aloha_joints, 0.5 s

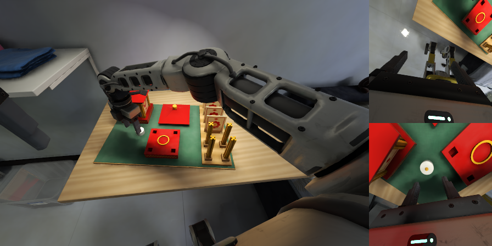R joints 90 -10 -112 44 -74 75 -77, 531 52 834, 0 0 -100, -79 -61 0, 56. L joints 133 54 -96 126 -52 98 -107, 287 186 1089, 0 0 -100, 0 -100 0, 110. Torso joints 361. Base. Head -19 46. Camera 116 -27 1236, 66 -23 -72, -33 -94 0
[2.328, 0.948, -1.683, 2.199, -0.916, 1.717, -1.864, 1.00, 1.578, -0.169, -1.950, 0.759, -1.283, 1.318, -1.336, 0.51, 0.361, 0.000, 0.000, 0.000, -0.338, 0.799]

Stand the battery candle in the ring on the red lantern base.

[2.328, 0.948, -1.683, 2.199, -0.916, 1.717, -1.864, 1.00, 1.598, -0.240, -2.038, 0.711, -1.358, 1.350, -1.203, 0.51, 0.361, 0.000, 0.000, 0.000, -0.337, 0.799]
